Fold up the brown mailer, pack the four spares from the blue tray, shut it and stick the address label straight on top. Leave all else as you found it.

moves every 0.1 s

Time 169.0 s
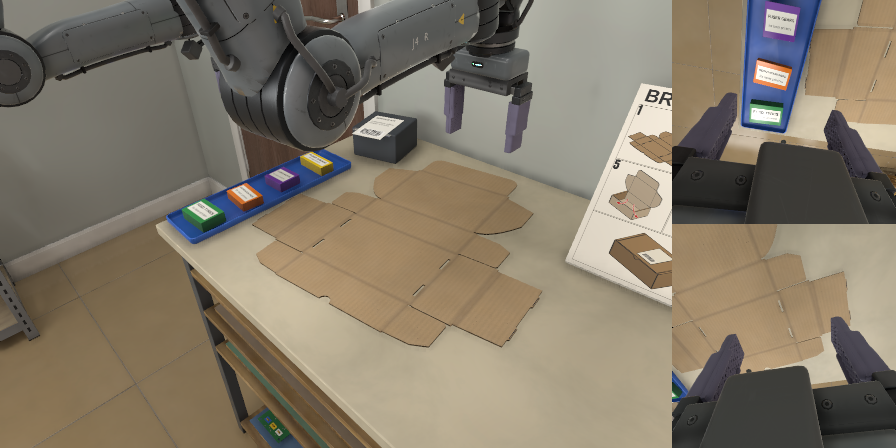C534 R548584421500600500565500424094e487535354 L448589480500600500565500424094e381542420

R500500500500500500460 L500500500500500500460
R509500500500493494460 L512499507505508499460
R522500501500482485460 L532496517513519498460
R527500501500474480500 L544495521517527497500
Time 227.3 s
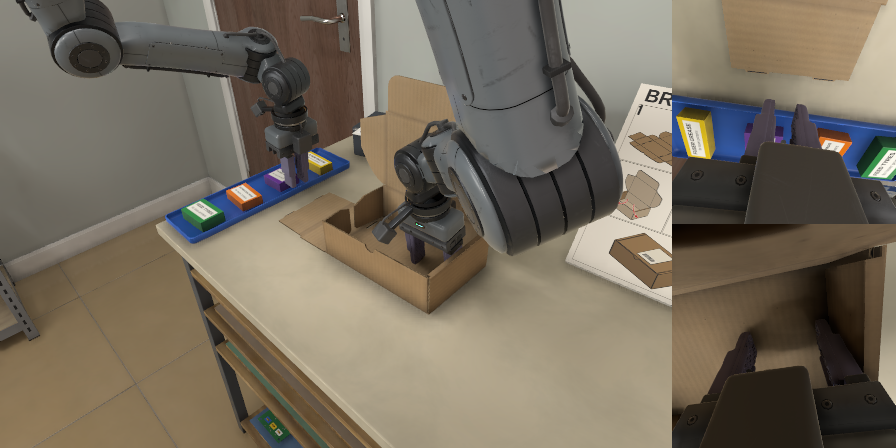C534 R531639413512599511568500426064e530545327 L469628476496600506422501438020e401540444

L499518500
L498535499
L498531498
L501517499
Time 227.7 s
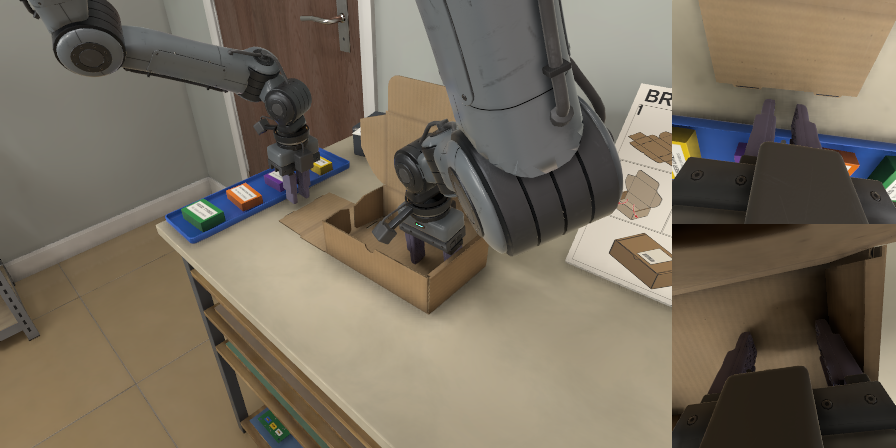C534 R531639413512599511568500426064e530545327 L469638475496600506422500438020e403540445

L506507495499500498500
L509502491499500496500
L506499494507501488500
L505497494514501480500
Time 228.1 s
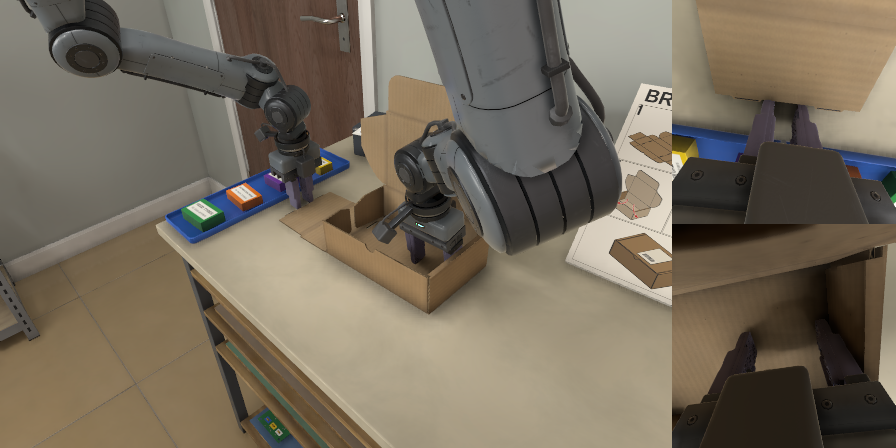C534 R531639413512599511568500426064e530545327 L470640474504599510422509438020e399540444

L503498492509494484500
L503500492499488493500e489504487
L505499493488494504500e521511486
L507497493480503512500e549510496
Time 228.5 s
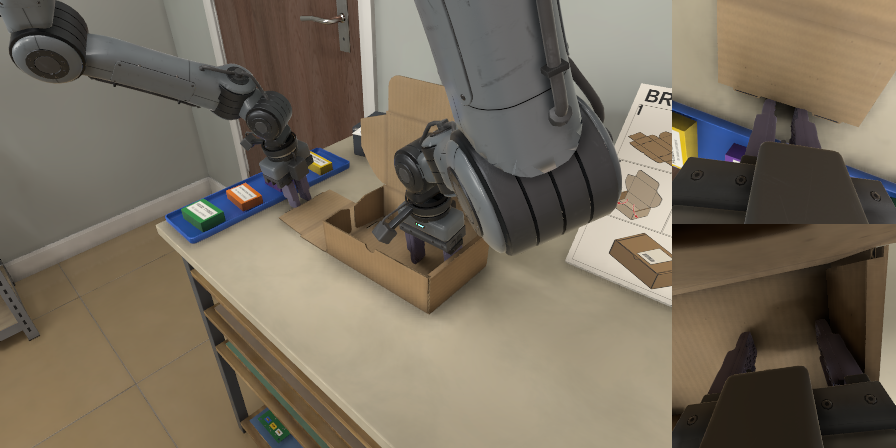C534 R531639413512599511568500427064e530545327 L470639473511598513431517430020e392541440

L511488490481505508500e542504504
L514478486487503498500e518501503
R499510499 L514478481487502490500
L517482478483501485500
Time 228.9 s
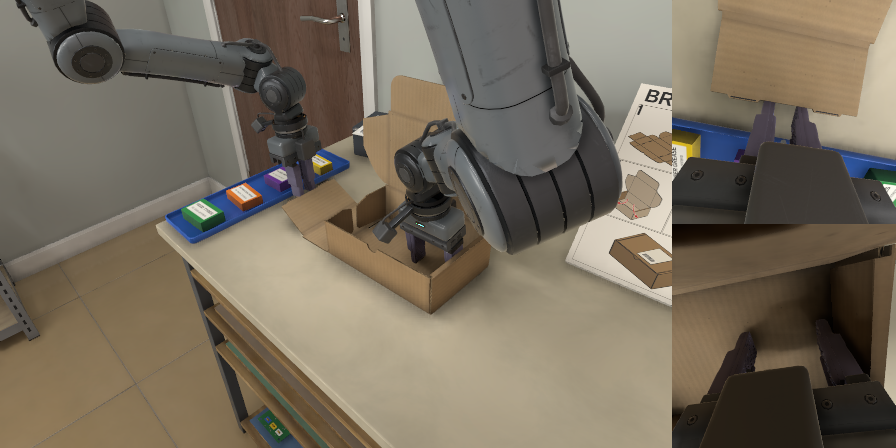C534 R531639413512599511568500426065e530545327 L473632471507600494427501432020e402542441

L520490475478501480500
L521499475475501477500
L514513483481500482500
L509527489489500490500
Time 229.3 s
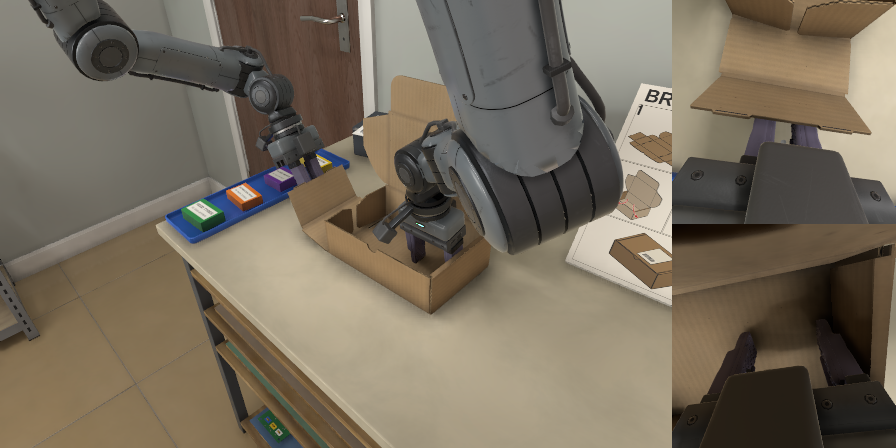C534 R531639413512599512568500426065e530545327 L481631462536585461426500432020e407541443

L505516493495500496500
L504491496
L504480494
L506479492
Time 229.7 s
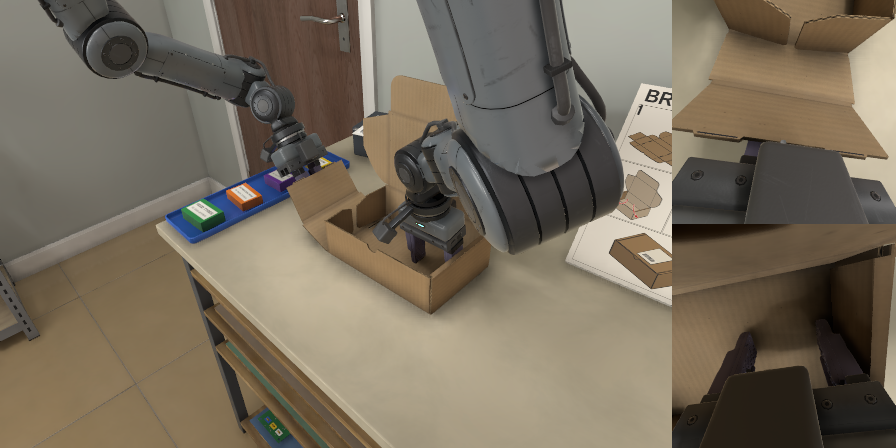C534 R531639413512599512568500426065e530545327 L483632459539582458426500432020e409541442

L511480488
L514481485
L516484482e503506486
L517488481
